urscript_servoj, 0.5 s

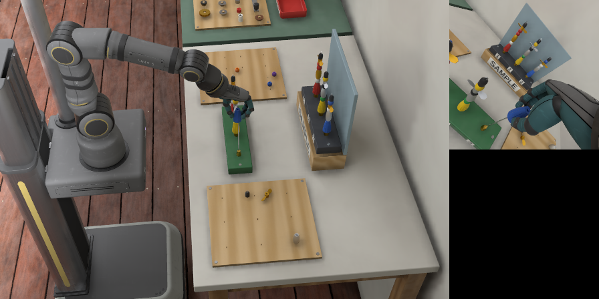R joints -12 -10 -25 113 7 40 -19, 458 -73 187, 0 0 -100, 100 0 0, 15, tips 12 24 104, 20 51 106, 5 52 106. Torso joints 491. Base. Camera 360 -1191 1286, 3 67 -74, 100 -8 -3
servoj([-0.2029, -0.1697, -0.4430, 1.9678, 0.1288, 0.7008, -0.3255])
rq_move(207)
set_thumb([0.012, 0.024, 0.104])
set_index([0.020, 0.051, 0.106])
set_middle([0.005, 0.052, 0.106])
set_torso([0.491])
set_base([0.000, 0.000, 0.0000])

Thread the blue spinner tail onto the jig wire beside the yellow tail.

servoj([-0.2312, -0.0932, -0.5622, 2.0552, 0.4338, 0.6227, -0.5835])
rq_move(254)
set_thumb([0.012, 0.027, 0.103])
set_index([0.020, 0.050, 0.105])
set_middle([0.005, 0.050, 0.105])
set_base([0.000, 0.000, -0.0002])
